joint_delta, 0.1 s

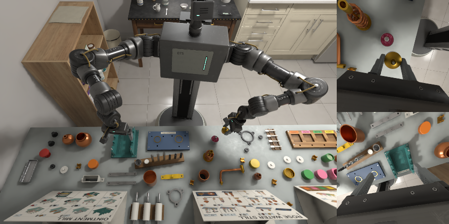R joints 111 39 -109 93 -84 16 142, 554 -327 258, 0 0 -100, 0 -100 0, 110. L joints 96 54 -116 135 -57 -10 81, 370 261 116, 2 -26 -97, -100 -10 0, 43. Torso joints 727. Base. Camera 911 -43 1090, -54 -6 -84, -12 99 1

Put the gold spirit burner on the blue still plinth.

R500501500501500500500500 L528420520453498543556491 B500500500
